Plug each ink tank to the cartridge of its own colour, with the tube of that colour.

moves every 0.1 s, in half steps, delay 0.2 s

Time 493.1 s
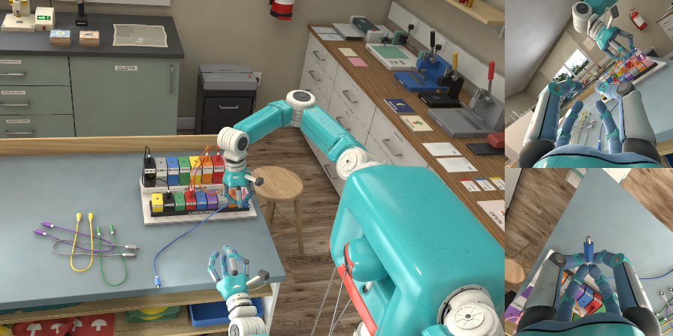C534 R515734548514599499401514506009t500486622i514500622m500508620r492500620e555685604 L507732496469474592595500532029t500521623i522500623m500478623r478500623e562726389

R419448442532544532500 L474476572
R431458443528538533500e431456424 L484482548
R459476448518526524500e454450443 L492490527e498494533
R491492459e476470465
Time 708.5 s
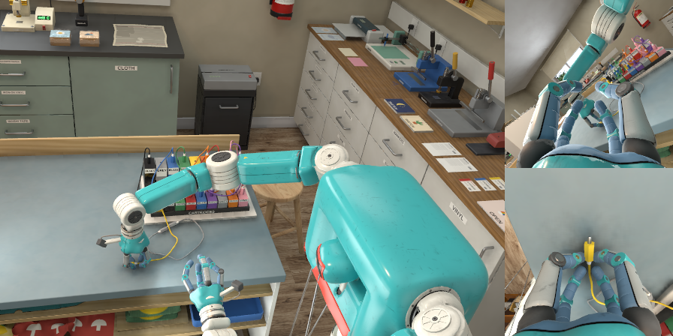C534 R448779517507599507545490589010t500486622i515500622m500509619r491500619e506711550 L495736480469474591595500532030t500522623i522500623m500479624r478500623e549726374

Rt500510495
hold
hold
R501476502
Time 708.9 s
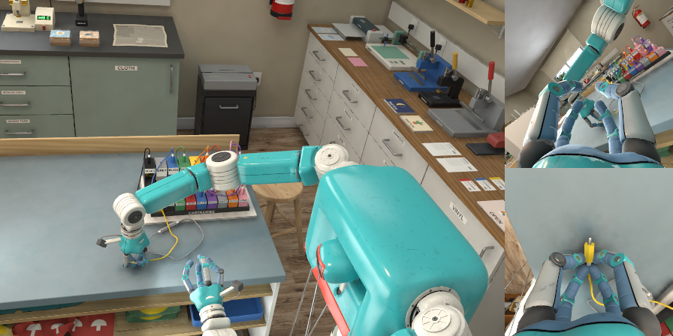C534 R448779517507599507545490589008t500486622i514500622m500507619r492500619e506711550 L495736480469474591595500532030t500522623i522500623m500479624r478500623e549726374

R503450501500498500500e498472517
R510420501498488501500e498458533
R520402503496472500500e501452546
R532404507494452501500
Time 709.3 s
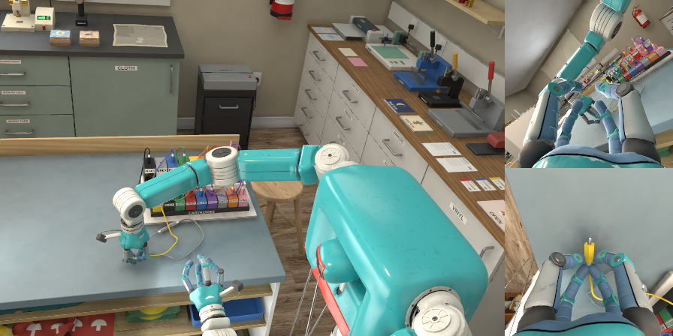C534 R449767517507600507539491591008t500486622i514500622m500507619r492500619e505706554 L495736480469474591595500532030t500522623i522500623m500479624r478500623e549726374

R542414509492438502500
R546422508492432502500
R546424508492430502500 L500496504
R545426511495430503500 L494490522
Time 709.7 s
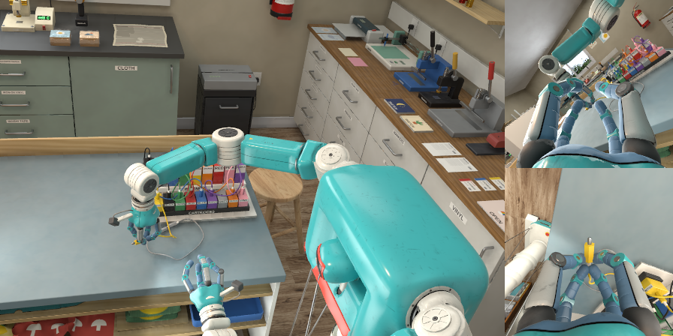C534 R457751518503600504501496600008t500486622i514500622m500507619r492500619e508697567 L495736480469474591595500532030t500522623i522500623m500479624r478500623e549726374

R544428516499432503500 L486484545
R544432525508432502500 L475476574
R543436531517434502500 L468470594
R541440536522434502500 L468470598
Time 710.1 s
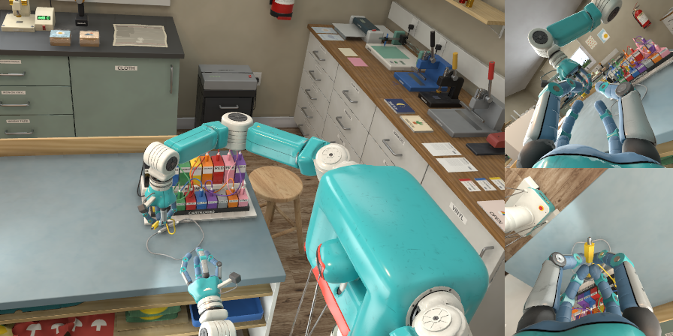C534 R467734523498600506445494583008t500486622i514500622m500507619r492500619e513690576 L490732492469474591595500532030t500522623i522500623m500479624r478500623e546725383

R541444539524436498500e516450521 L470472588500498500500
R540450530526444497500e516438516 L478476566
R537462516521454497500e510446506 L487484542
R527480494512472498500e502468496 L495490519
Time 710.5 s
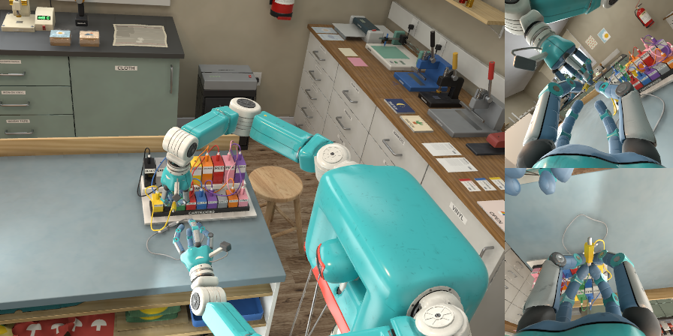C534 R475724530493598520417483553008t500486622i514500622m500507619r492500619e516679581 L485728508469474591595500533030t500522623i522500623m500479624r478500623e542721403

R517498477 L499496507
R510504481
R502498492
hold
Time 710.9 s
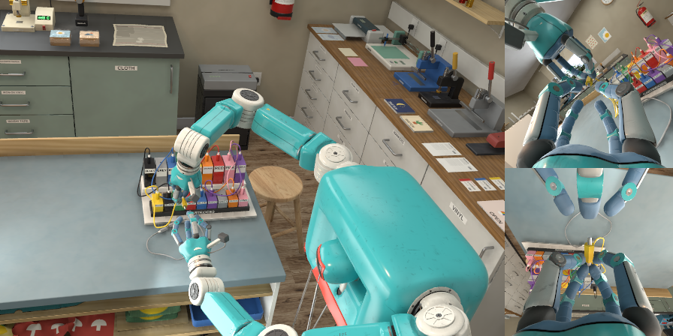C534 R478722527491597524411481541008t500486622i514500622m500507619r492500619e516675580 L484727511468474591594500533030t500522623i522500623m500479624r478500623e542720406

hold
hold
hold
R503498501
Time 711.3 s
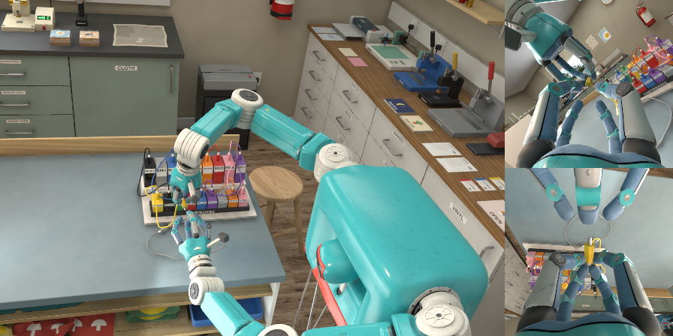C534 R478722527491597524411481542008t500486622i514500622m500507619r492500619e516675579 L484727511468474591594500533030t500522623i522500623m500479624r478500623e542720406

R503498498502500499500
R510502481510498501500e484494477 L502498499498500501500
R518504462516496505500e475486459
R518506455514498504500e475480457 L502498499
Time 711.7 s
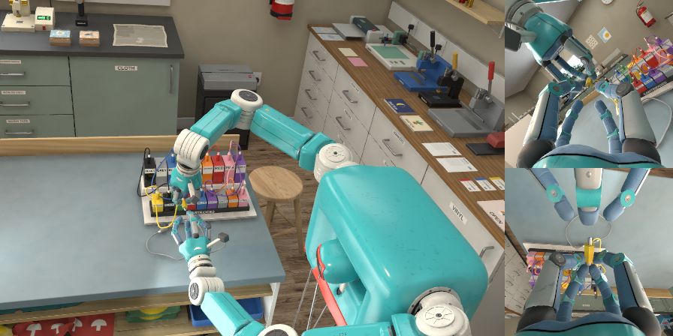C534 R479723525490595529411479540008t500486622i514500622m500507619r492500619e514675577 L484727511468474591594500533030t500522623i522500623m500479624r478500623e542720406

R516508463e483484466
R512504477e492486482
R506502487e497488490 Lt500495500i496500500m500505500r504500500
R503500494e499492494 Lt500494500i495500500m500506500
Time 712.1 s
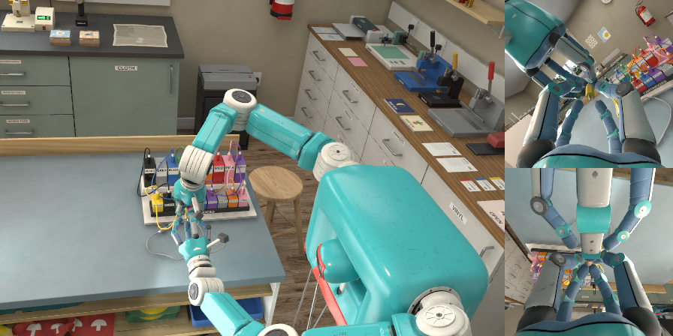C534 R482724518489594533411476538008t500486622i514500622m500507619r492500619e510671570 L484727511468474591594500533029t500521623i522500623m500479624r478500623e542720406

Lt500494500i495500500m500501500r505500500
Lt500494500i495500500m500500499r505500500
Lt500494500i495500500r505500500
Lt500494500i495500500r505500500
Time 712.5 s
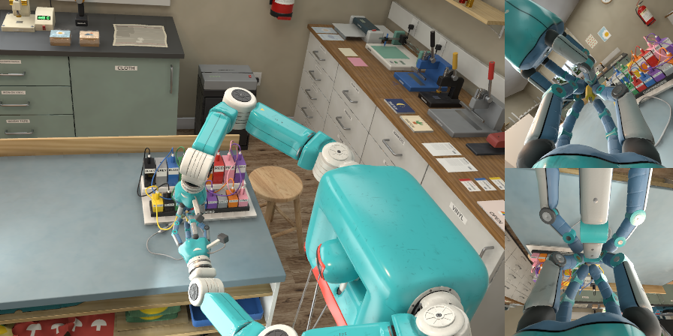C534 R482724517489594533411476538008t500486622i514500622m500507619r492500619e510670569 L484727510468474591594500533021t500514624i516500623m500479624r484500623e542720406

R502498499 Lt500499500i494500500r505500500
Lt500501499i494500500r505500500
Lt500501499i496500500r501500500
Lt500492497i494500496m500507497r506500496
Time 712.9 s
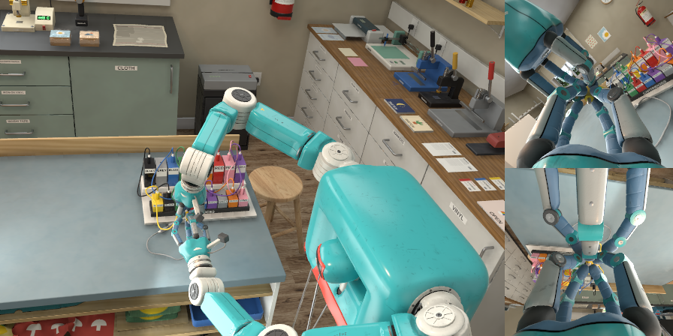C534 R482724517489594533411476539008t500486622i514500622m500507619r492500619e510670569 L484727510468474591594500533021t500512624i512500624m500478624r487500624e542720406

Lt500488495i487500492m500514494r513500492
Lt500486493i483500488m500519491r518500489
Rr506500497 Lm500517492r516500491
Rt500506497i490500495m500497498r502500499 Li483500490m500509496
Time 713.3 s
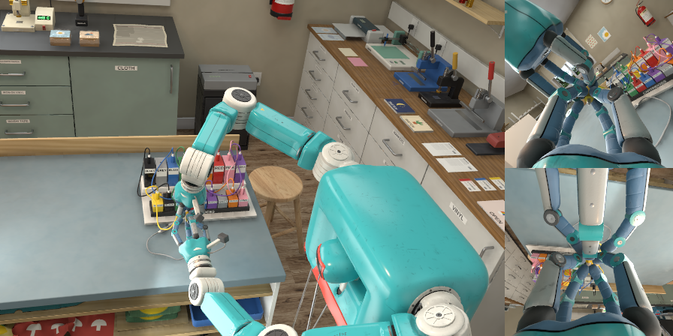C534 R482724517489594532411476539008t500486622i514500622m500507619r492500619e510670569 L484727511469474591595500533008t500508622i510500623m500487620r489500622e542720406

Rt500500499i499500499m500506502r494500502 Lr516500491
Rt500495501i505500501m500512504r488500504
Rt500495501i506500501m500512504r488500504
Rt500495501
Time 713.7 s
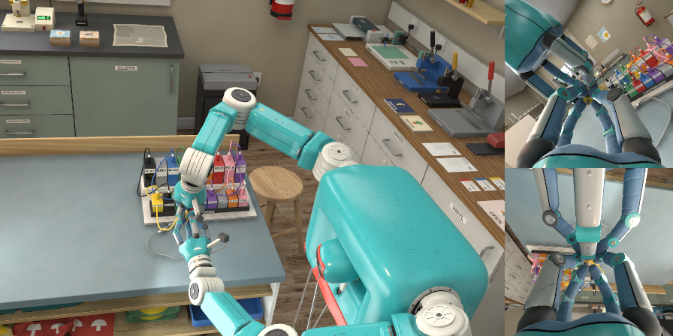C534 R482724517489594533411476539018t500483623i517500622m500514622r486500621e510670569 L484727511468474591595500533008t500508622i510500623m500487620r489500622e542720406

R503498501497498499500t500495500i507500501m500506501r494500501
R502498503485500495500i508500501m500505500r495500500
R500496509468500488500i508500501r497500500
R499496514448500481500i507500501m500502500
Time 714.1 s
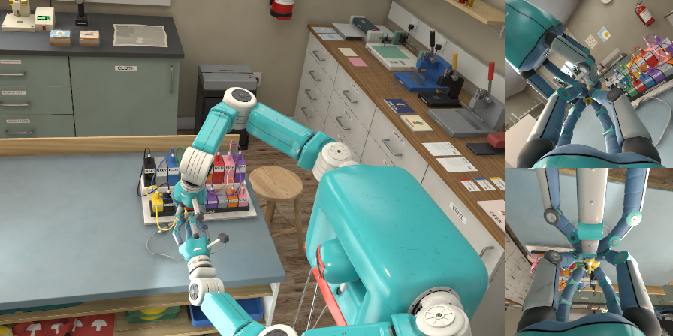C534 R482725517491595528410479540030t500478623i521500623m500521623r479500623e511670571 L484727510468474591594500533007t500508622i510500623m500487620r489500622e542720406

R498498517433502476500 Lt500492495i486500492m500506497r513500493
R497498520428502474500i499500500 Lt500494497i489500494m500504498r510500495
R496496518426502475500i497500500 Lm501505498
R496498514426502475500 Lm501506497
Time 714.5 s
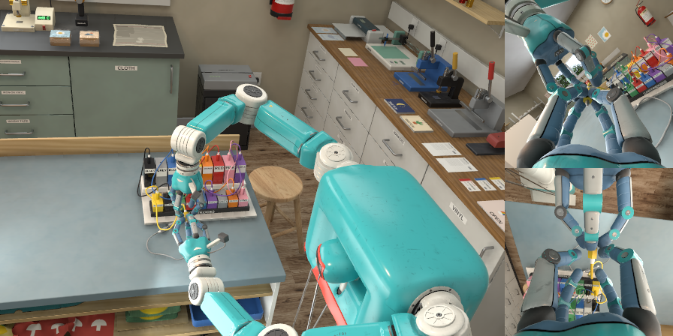C534 R482725520507598483410514542033t500477623i527500623m500523623r477500623e522674586 L484727511468474591594500533008t500508622i510500623m500486621r489500622e542720406

R496502509426502475500i498500500 Lm501507497
R499504503426502475500
R501506497429500476500
R503506494432500477500
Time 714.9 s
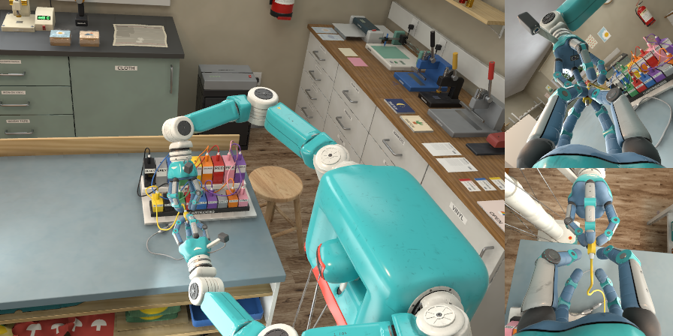C534 R481725521523572434417550525033t500477623i524500623m500523623r477500623e530682595 L484727511468474591594500533008t500508622i510500623m500486621r489500622e542720406

R505506493435500479500e505580502
R508506486452500484500e505578497
R510506481472500491500t500503500i495500500m500496500r504500500e503560494
R507502484488500495500t500504500e499532494
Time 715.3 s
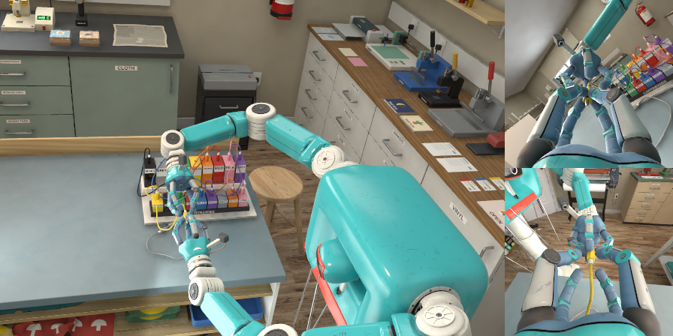C534 R482726518531529409427568497032t500477623i523500623m500523623r477500623e531697596 L484727511468474591594500533008t500508622i510500623m500486621r489500622e542720406

Rt500504500i494500500m500495500r505500500 Lm501507496
Rt500504500i494500500m500495500r505500500
Rt500504500i494500500m500495500r505500500
Rt500504500i494500499m500495500r505500500 Li490499495m501507497r509499496
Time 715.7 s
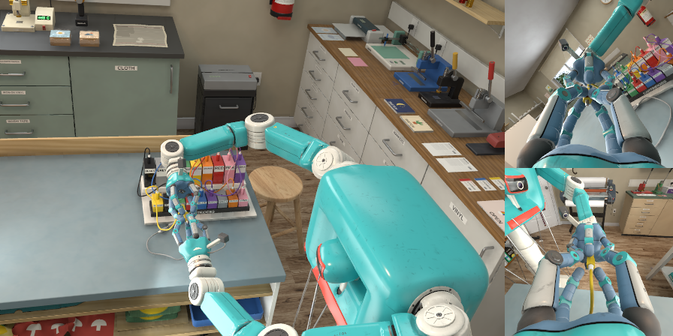C534 R482727516531526409428569495023t500481623i518500624m500518623r482500623e531701595 L484727511468474591594500533008t500508622i510500623m500486620r489500622e542720406

Rt500504500i494500499m500495500r505500500 Li490499495m501507497r509499496
Rt500504500i496500500m500495500r505500500 Li490499495m501508497r509499496
Rt500504500i500500499m500497500r505500500 Li490499495m501508496r509499495
Rt500504501i500500499m500500499r505500500
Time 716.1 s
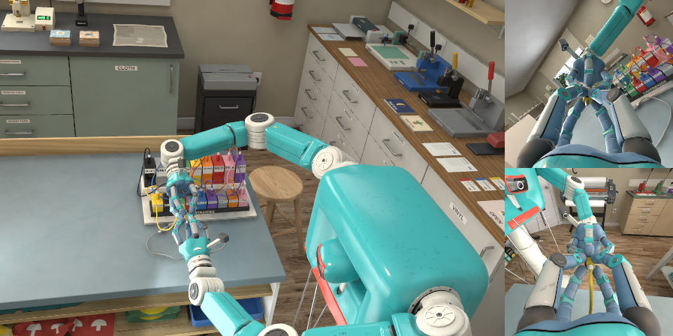C534 R482726516531526409428569495013t500487623i513500624m500513624r488500623e531701595 L484727511468474591594500533008t500508622i510500623m500486621r489500622e542720406

Rt500504500m500500499r506500500 Li490499495m501508496r509499496
Rt500505500r501500500
Rt500502498i496500498m500495498r504500497 Li490499495m501508496r509499496
Rt500506497i489500495m500488495r511500494 Li490499495m501508496r509499496
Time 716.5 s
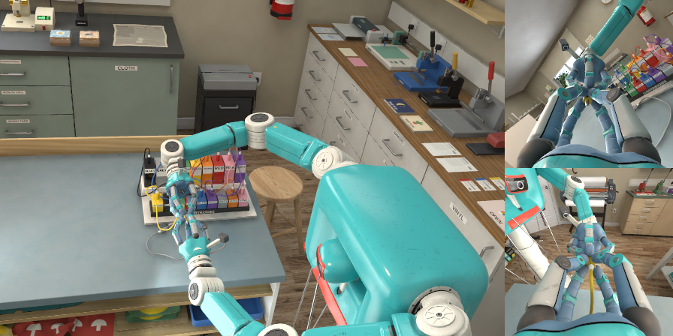C534 R482727516531526409428569495010t500491624i515500623m500514623r491500624e531701595 L484727510468474591594500533008t500508622i510500623m500486620r489500623e542720406

Rt500509494i484500491m500483491r517500490 Li490499495m501508496r509499496
Rt500511493i483500490m500483490r517500489 Li490499495m501508496r509499496
Rt500510494i483500491 Li490499494m501508495r509499495
Rr516500490 Lt500493496i490498494m501508495r509498495
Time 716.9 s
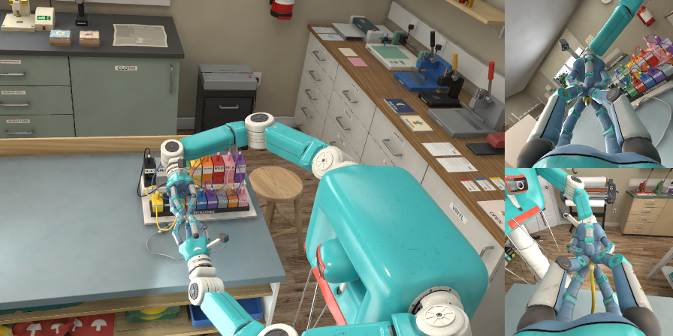C534 R482727516531526409428569495007t500492622i513500622m500512623r492500623e531701595 L484727511468474591594500533008t500508622i510500623m500486620r489500623e542720406

Li490498495m501508496r509498496
Li490498495m501508496r509498496
Li490498495m501508496r509498496
Rt500513492i479501487m500478486r521501486 Lt500495497i493499496m501506497r507499497
R503496501498498501500t500523482i465501471m500465471r534501470 Lt500498499i497500499m500502499r502500499
R501496506t500531470i457500452m500457451r541500450e502512499 Lt500501500i501500500m500499500r499500500
R494486522t500531470i458500451m500457450e505510502 Lt500502500i502500500m500498500r498500500
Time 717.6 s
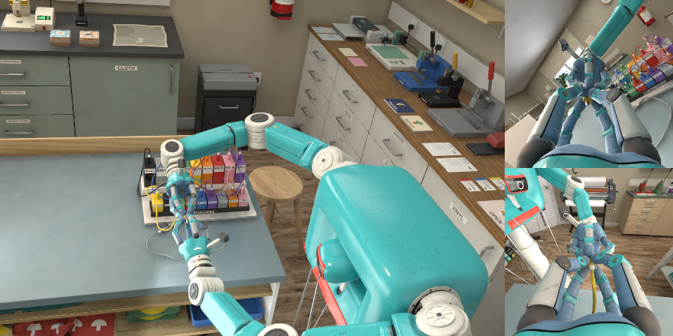C534 R483726516532526409427569494006t500493622i512500622m500512623r493500622e531701595 L484727511468474591594500533009t500508622i510500623m500486620r489500623e542720406

R488478544503500501500t500530472e509508504 Lt500503500i503500500m500497500r497500500
R484470573509500504500t500525478i461501461m500459458r537501461e510506506 Lt500504500i504500500m500496501r496500500
R485472598517500506500t500521484i466501470m501463467r532501470e512500509 L504498495t500511500i509500500m500490502r492500500
R491482613531502510500i466501470r532501470e517474518 L511502480i508500500m500492502r492500500
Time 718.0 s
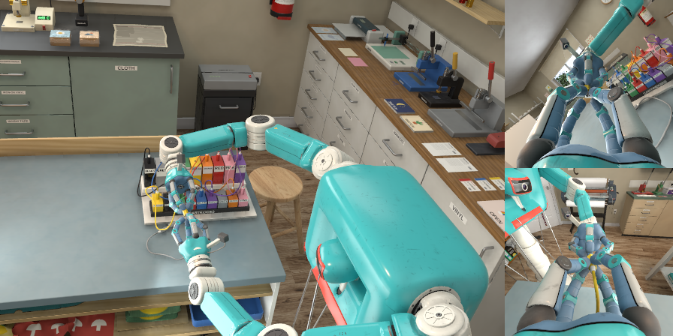C534 R481724523532527409427568495005t500494621i511500622m500513623r494500622e533703595 L484727510468474591594500533013t500510623i513500623m500484620r487500623e542720406

R501494619542502513500t500524480i462501464m501460461r536501464 L518510455t500508500m500495502
R505496619546502513500t500527477i460501458m500458455r538501458 L527518427m500500501
R504498620546502513500t500529473i458501452m500456449r540501452 L536524406m500502501
R502498621547504515500i458501452r540501452 L536526401i501500500
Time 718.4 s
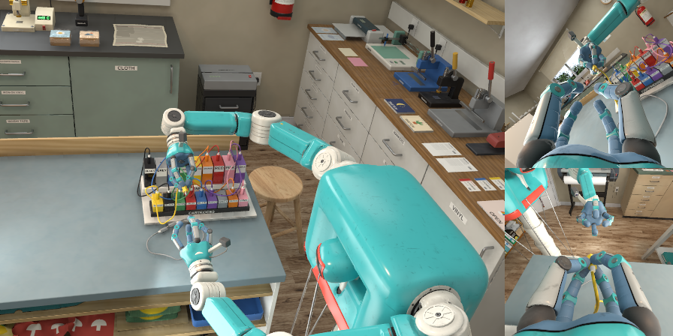C534 R479722548527551418422561512005t500494621i512500622m500513623r494500622e537695600 L486729504468474591594500533032t500521623i521500623m500476623r479500623e543723395

R504500620547504515500i458501452r540501452e524442514 L533522412
R504500620547504515500i458501452m501456448r540501452 L525516435502502499500
R502500621547504515500t500525479i461502461m501459457r537502461 L518510455
R503504618546504515500t500523481i462502464m501460460r535502464 L509504479500500500500
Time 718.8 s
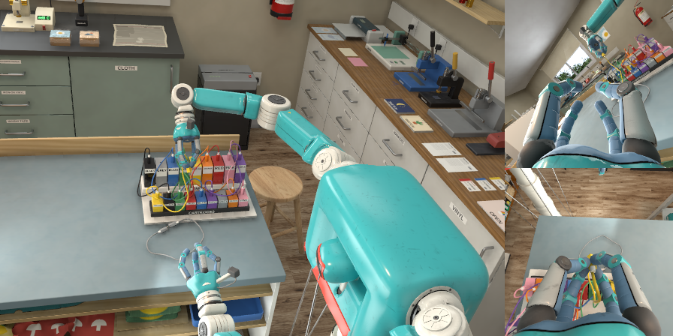C534 R479723579517581444417542536005t500494621i511500622m500512623r494500622e542683603 L494735482468474591594500533031t500522623i522500623m500478623r478500623e548725376

R503508618546504515500t500528475i460500459m500458457r538500456
R502522616545502514500t500527475i461500460m500459458r538500457
R500536610541502511500t500524481i464500468m500462466r535500466
R498546598535500510500
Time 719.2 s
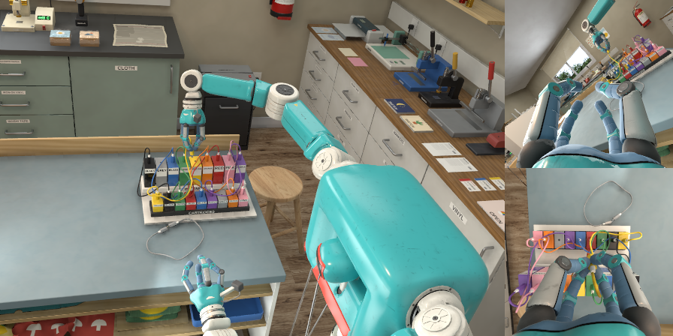C534 R479726605506597475415518549005t500494621i511500622m500513623r494500622e547677605 L495736480468474591594500533031t500522623i522500623m500478623r478500623e549726374

R498546582527500508500t500523481i465500469m500463467r534500467
R500536560522500506500t500525479i463500465m500461463r536500463
R499524539515500505500t500522483i466500471m500464469r533500469
R500510521508500502500
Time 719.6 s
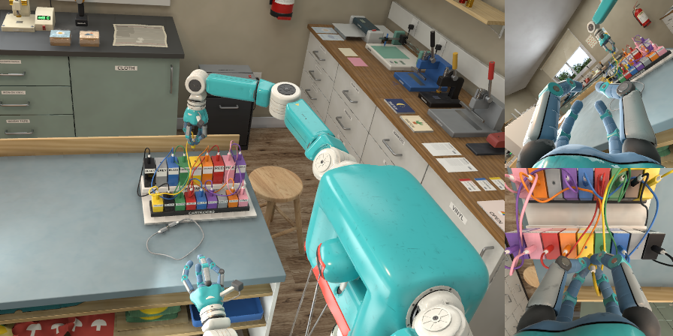C534 R479735623501600494414504551005t500494621i512500622m500513623r494500622e548679606 L495736480468474591594500533031t500522623i522500623m500478623r478500623e549726374

hold
hold
hold
hold
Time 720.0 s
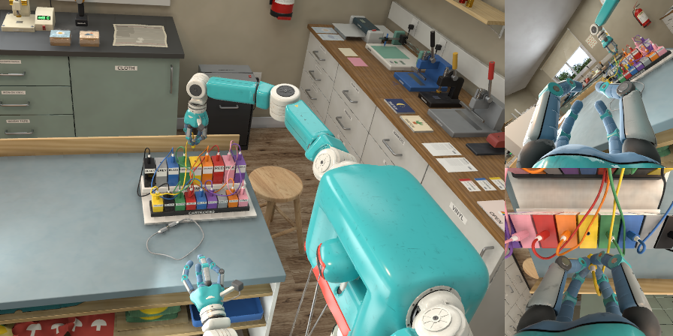C534 R478738626500600500414500551005t500494621i512500622m500513623r494500622e548680606 L495736480468474591594500533031t500522623i522500623m500478623r478500623e549725374

R507504480501500506500
R511512462502500512500
R512526465501500511500
R508534482t500522482
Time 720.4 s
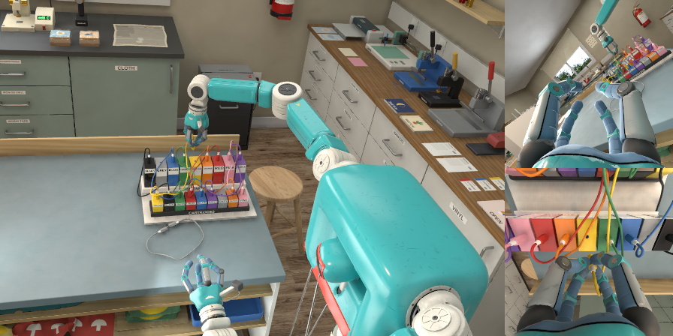C534 R479740622494600501414494551005t500494621i512500622m500513623r494500622e552676607 L495736480468474591594500533031t500522623i522500623m500478623r478500623e549725374

R512526493499500503500
R520510495
R527496494
R524496493
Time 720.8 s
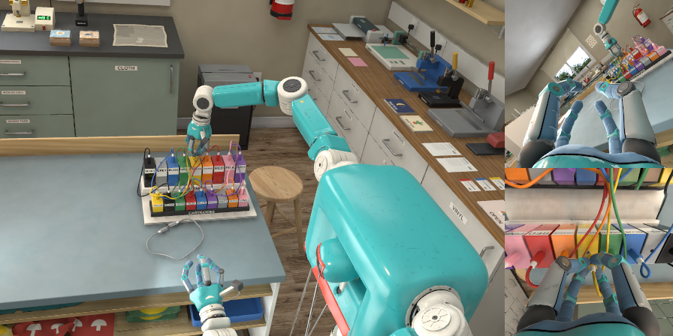C534 R482745620493600501414493551005t500494621i512500622m500513623r494500622e555672607 L494736480468474591594500533031t500522623i522500623m500478623r478500623e549726374

R505498497
R487498501
R483500503
R491502505
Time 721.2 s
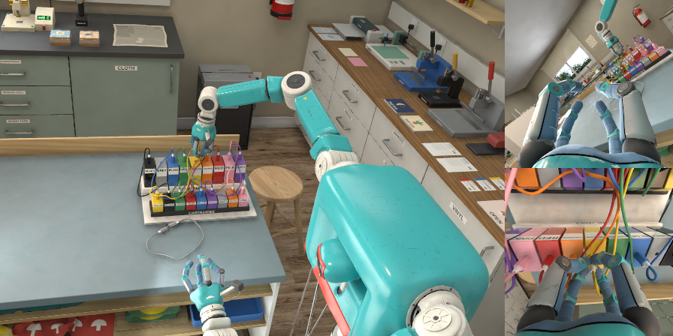C534 R483745619492600501414493551005t500494621i512500622m500513623r494500622e556671607 L495736480468474591594500533031t500522623i522500623m500478623r478500623e549725374

R496502505
R498506505
R499508503501500497500
R503510501
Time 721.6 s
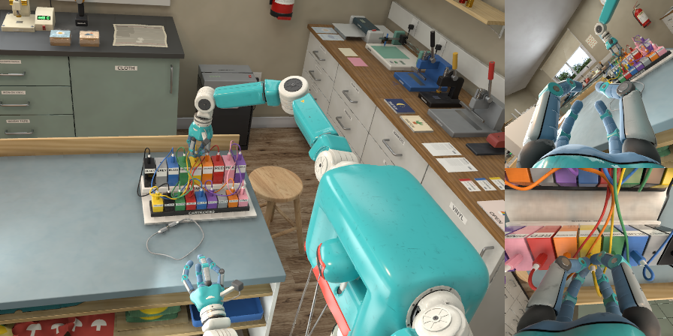C534 R481746620493600501414493551005t500494621i512500622m500513623r494500622e555674607 L495736480468474591594500533031t500522623i522500623m500478623r478500623e549726374

R503510501t500525479i463500465m500461463r536500463
Rt500528475i460500459m500458457r538500456
Rt500530471i458500453m500456451r540500450 L501498502
hold
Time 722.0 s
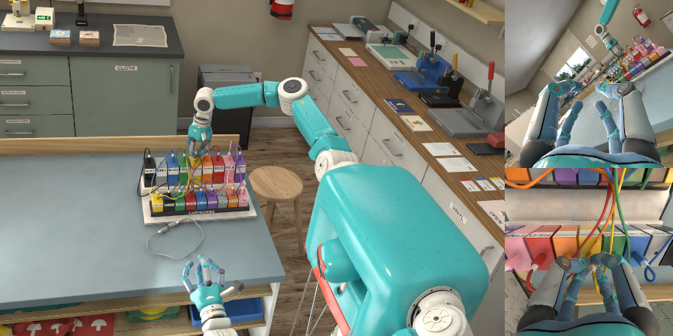C534 R481746620493600502414493551005t500494621i511500622m500513623r494500622e554675607 L495736479468474591594500533031t500522623i522500623m500478623r478500623e549725374

R503510501
R503518501
R505526502498500497500
R505530502497500495500
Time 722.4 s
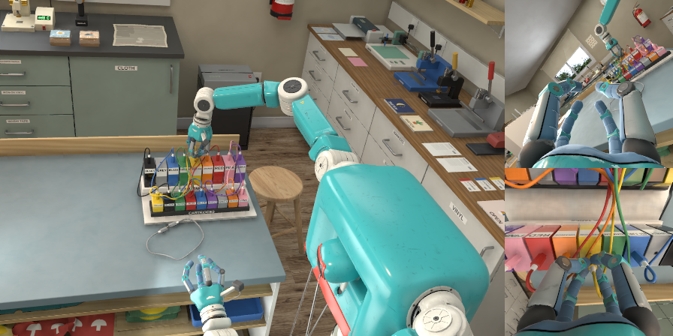C534 R481747620493600502414493551005t500494620i511500622m500513623r494500622e554675607 L495736479468474591594500533031t500522623i522500623m500478623r478500623e549726374

R504532502499500494500
R504532502
R505532502
hold
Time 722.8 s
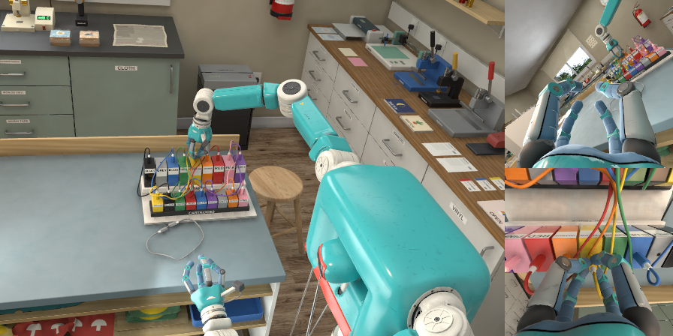C534 R481748620494600501414495551005t500495620i512500622m500513623r494500621e553677607 L495736479468474591594500533031t500522623i522500623m500478623r478500623e549726374

hold
R504518500
R504510500499500498500
R502502499500500500500
R502494499
